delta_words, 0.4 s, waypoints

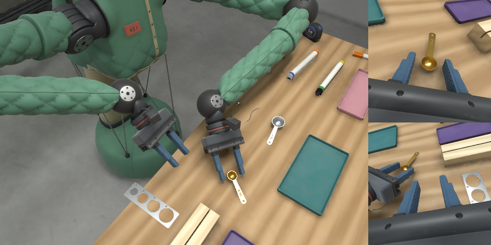R -7 665 409, 65 60 -46, -58 0 -82, 36. L 144 762 413, 28 54 -80, -94 -1 -33, 50. Camera 782, 1 79 62, 100 -1 0

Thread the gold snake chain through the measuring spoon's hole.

R down 1 near 1 open 1 L down 3 near 1 tipaway 0 close 40
